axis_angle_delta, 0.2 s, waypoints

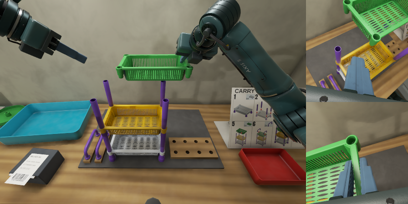R 596 -119 1195, 76 9 -65, -1 -99 -15, 12. L 483 202 1237, 52 -52 -68, -71 -71 0, 0. Base. Head 0 36. Camera 117 0 1352, 81 0 -59, 0 -100 0

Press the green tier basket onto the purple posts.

right position: -3.6 3.8 -0.1; rotation: -0.03 0.51 0.86 0.8; gripper: 0.0
left position: 0.0 0.0 -0.1; rotation: -1.00 -0.07 0.00 0.2
base: 0.0 0.0 0.0
head: 0.8 0.0
